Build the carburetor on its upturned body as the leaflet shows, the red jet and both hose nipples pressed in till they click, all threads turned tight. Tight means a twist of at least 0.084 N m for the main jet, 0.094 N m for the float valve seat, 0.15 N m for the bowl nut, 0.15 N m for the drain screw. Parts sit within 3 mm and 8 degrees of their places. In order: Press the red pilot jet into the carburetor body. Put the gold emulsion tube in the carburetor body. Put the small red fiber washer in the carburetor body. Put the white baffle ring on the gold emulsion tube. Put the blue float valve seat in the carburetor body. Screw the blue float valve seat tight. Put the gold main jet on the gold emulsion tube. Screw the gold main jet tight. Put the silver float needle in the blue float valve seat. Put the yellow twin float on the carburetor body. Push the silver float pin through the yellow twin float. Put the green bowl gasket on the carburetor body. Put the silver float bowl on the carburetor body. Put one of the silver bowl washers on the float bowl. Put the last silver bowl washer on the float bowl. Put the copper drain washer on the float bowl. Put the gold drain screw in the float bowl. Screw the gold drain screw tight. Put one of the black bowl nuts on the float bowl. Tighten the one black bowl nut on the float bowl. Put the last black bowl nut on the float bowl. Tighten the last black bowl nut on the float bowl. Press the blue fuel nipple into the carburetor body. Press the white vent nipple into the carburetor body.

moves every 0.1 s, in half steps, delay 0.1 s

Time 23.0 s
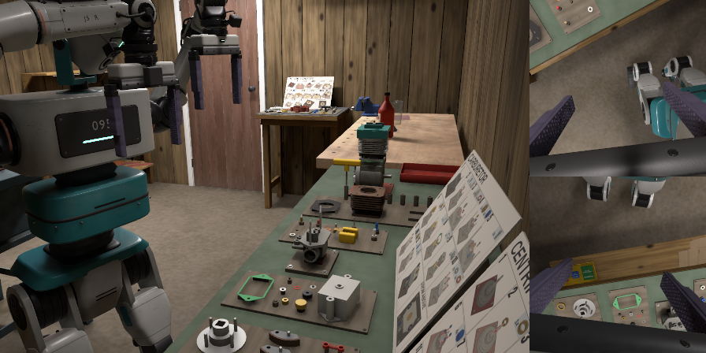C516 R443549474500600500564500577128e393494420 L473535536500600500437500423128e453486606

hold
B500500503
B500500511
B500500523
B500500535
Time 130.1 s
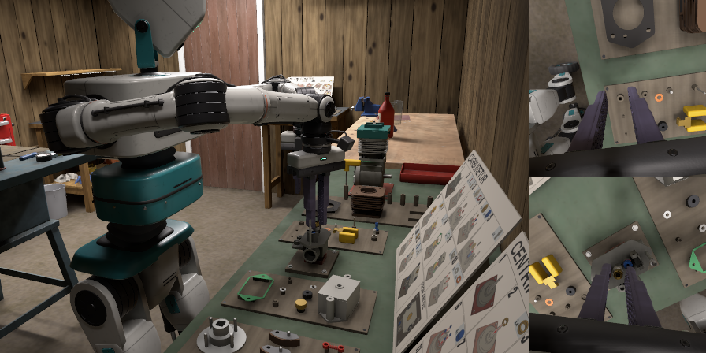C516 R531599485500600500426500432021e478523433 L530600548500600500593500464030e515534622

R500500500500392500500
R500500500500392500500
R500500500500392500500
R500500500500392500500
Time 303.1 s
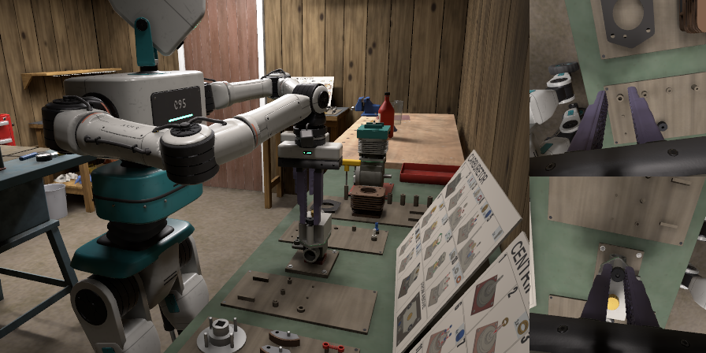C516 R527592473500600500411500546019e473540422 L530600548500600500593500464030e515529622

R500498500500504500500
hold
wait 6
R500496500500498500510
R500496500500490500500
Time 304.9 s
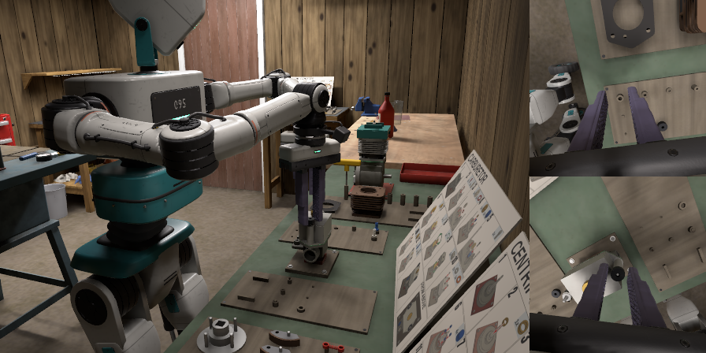C516 R527592473500600500428500431029e473538422 L530600548500600500593500464030e515529622

R500500500500390500500
R500500500500390500500
R500500500500390500500
R500502500500390500500
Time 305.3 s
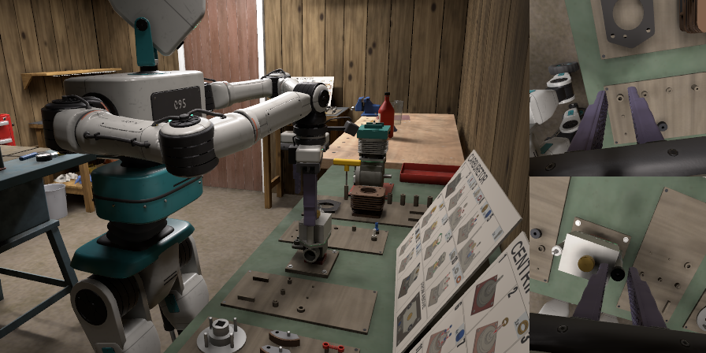C516 R527592473500600500503500400029e473536422 L530601548500600500593500464030e515529622

R500502500500390500500
R500500500500390500500
R500498500500390500500
R500500500500390500500
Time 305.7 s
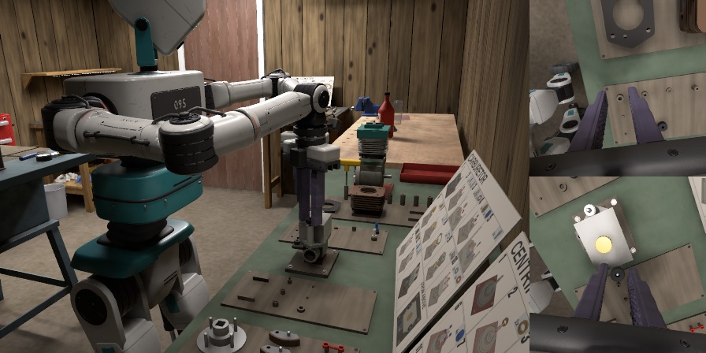C516 R527592473500600500576500435029e473536422 L530601548500600500593500464030e515529622

R500500500500390500500
R500500500500392500500
R500500500500392500500
R500500500500390500500
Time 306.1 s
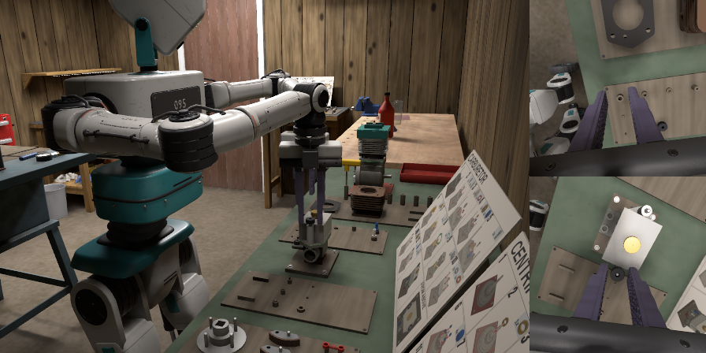C516 R527592473500600500599500511029e473535421 L530600548500600500593500464030e515529622

R500500500500390500500
R500500500500390500500
R500500500500390500500
R500500500499390501500
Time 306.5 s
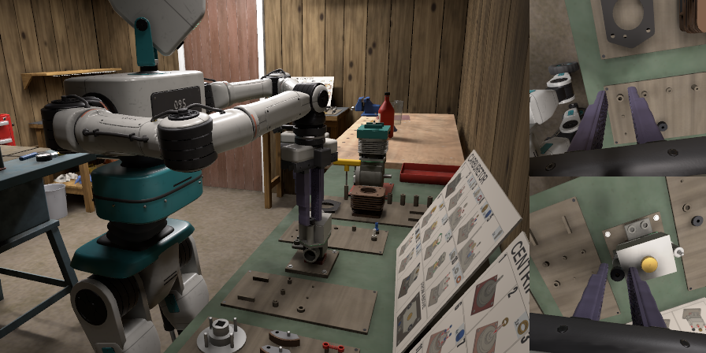C516 R527592473501600500559499581029e473534421 L530600548500600500593500464030e515529622

R500500500499390501500
R500500500500390500500
R500500500500390500500
R500500500500398500483
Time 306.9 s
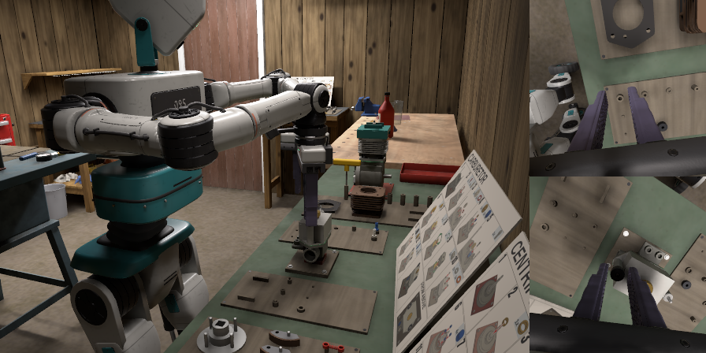C516 R527592473500600500480500598029e473534421 L530601548500600500593500464030e515529622

R500500500500436500500
R500500500500476500500
hold
hold
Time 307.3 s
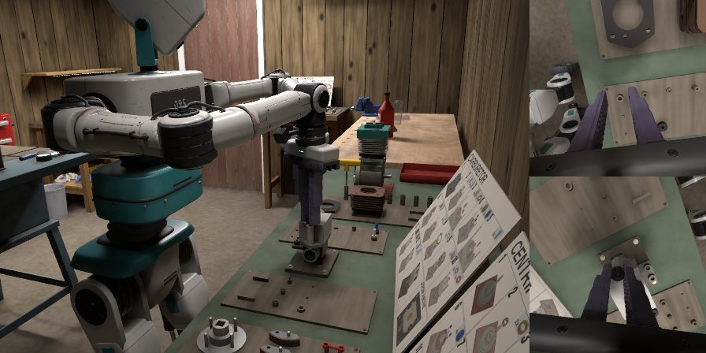C516 R527592473500600500444500583018e473534421 L530600548500600500593500464030e515529622

R500500500500500500500
R500500500500500500490
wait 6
R500502500500546500500
R500502500500592500500
R500502500500608500500
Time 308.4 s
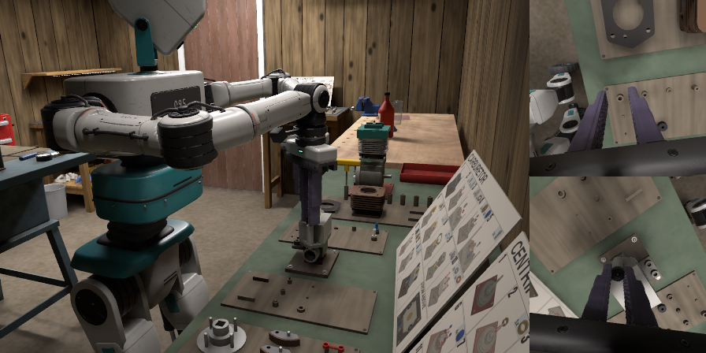C516 R527592473500600500474500597017e473534421 L530600548500600500593500464030e515529622

R500502500500610500500
R500502500500610500500
R500502500500610500500
R500502500500610500500
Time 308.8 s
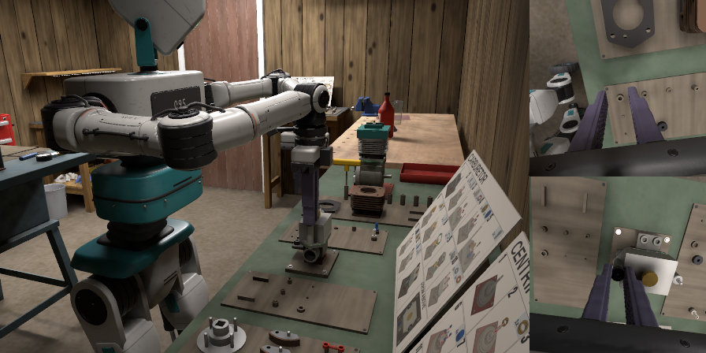C516 R527592473500600500554500584017e473534421 L530600548500600500593500464030e515529622

R499502501500610500500
R499502501500610500500
R499502501500610500500
R500502500500610500500
